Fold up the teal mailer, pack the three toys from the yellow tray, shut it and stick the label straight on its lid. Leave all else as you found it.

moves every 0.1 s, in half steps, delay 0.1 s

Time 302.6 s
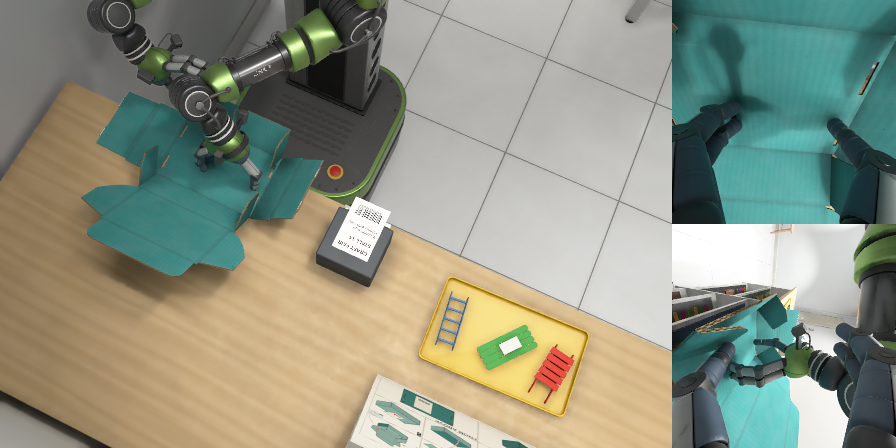C571 R444843439587517453526404512110t500436646i512564647m488564647e449805537 L453864404492599488590502456095t500557644i512445645m488445646e516803462

R465484491504500503500
R441472488509502505500
R429468487517504508500t500499500
R429474489525506509500t500498500
R435480489531508510500
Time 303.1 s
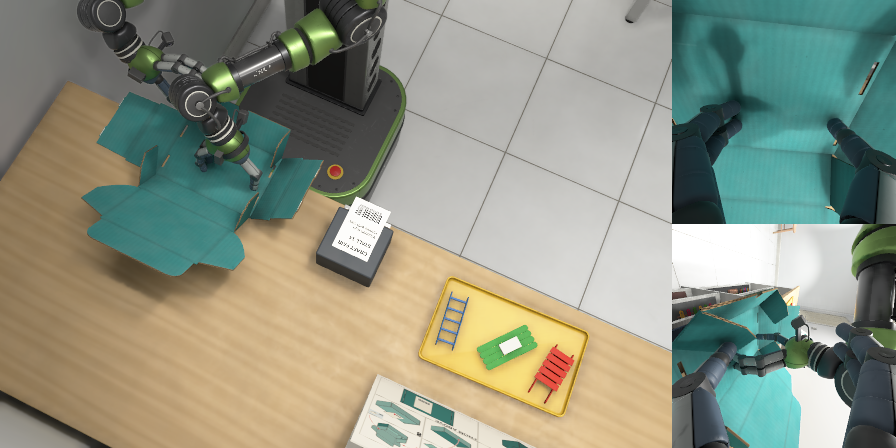C571 R435839438585523453529404506110t500436646i512564647m488564647e446806531 L453864404492599488590502456095t500557644i512445645m488445646e516803462

R439486492535510513500
R441490492537510513500
R452492494531508512500
R470496496
hold
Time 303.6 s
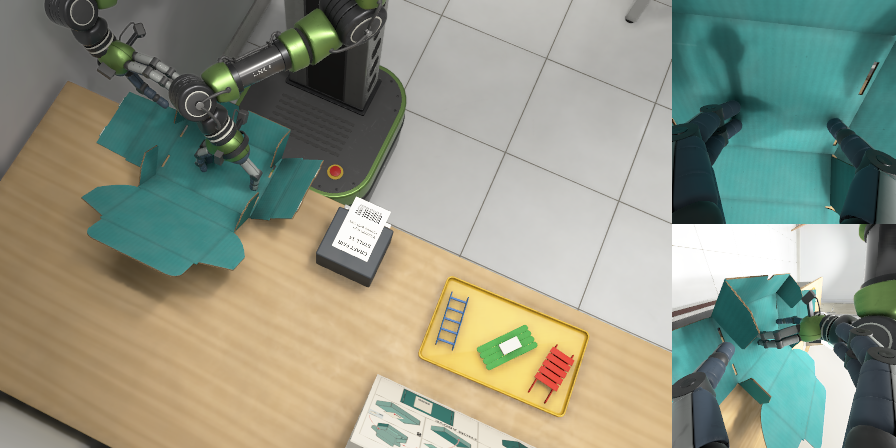C571 R422837437579541455537409481112t500435646i512564647m488564647e439807523 L453864404492599488590502456095t500557644i512445645m488445646e516803462

R498500498
hold
hold
R478488495505542491500t500491500i500509500m500509500
R455476490511586481500t500483495i500518495m500518495
R441472488518618470500t500476489i500524489m500524489
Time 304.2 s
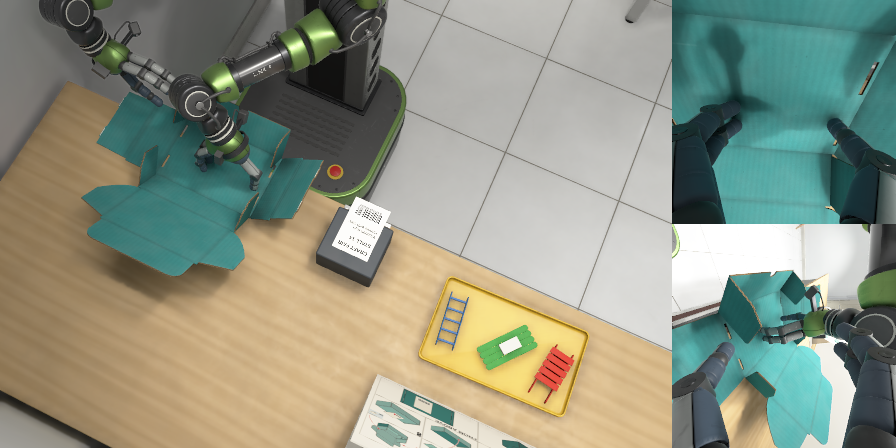C571 R419836436574541447532409474122t500430646i512569647m488569647e442807526 L453864404492599488590502456095t500557644i512445645m488445646e516803462

R443476486521626462500t500473484i500527485m500527485
R449482485522624455500t500478486i500522486m500522486
R454488484523622449500
R458494482524618443500
R462500481524616437500m500503498
